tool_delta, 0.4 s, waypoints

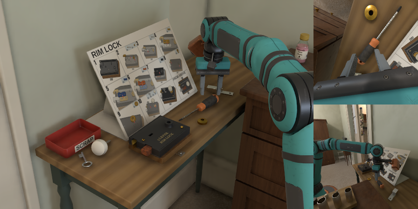R 193 653 1233, 0 100 -1, -100 0 -3, 46. Base. Camera 725, 0 50 87, 100 -1 0

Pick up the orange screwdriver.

R477491507500500576500 B500500500
